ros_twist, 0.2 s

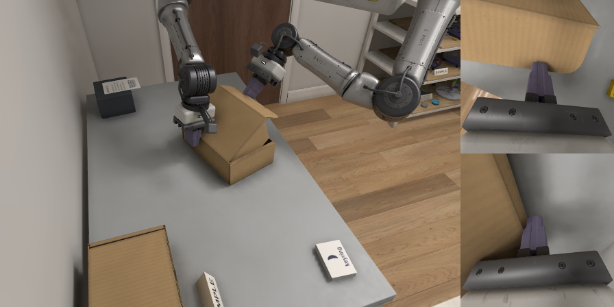R 585 -164 63, 16 -5 -98, 94 -30 17, 0. L 391 -103 135, 66 -22 -72, -31 -95 0, 0. Base. Camera 1106 327 633, -62 -43 -66, -58 82 1

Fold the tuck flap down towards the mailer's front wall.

right_twist: {linear: {x: 0.000, y: 0.000, z: 0.000}, angular: {x: 0.00, y: 0.00, z: 0.00}}
right_gripper: {position: 0.000}
left_twist: {linear: {x: 0.045, y: -0.011, z: -0.066}, angular: {x: 0.01, y: 0.04, z: 0.00}}
left_gripper: {position: 0.000}
cmd_vel: {linear: {x: 0.000, y: 0.000}, angular: {z: 0.00}}
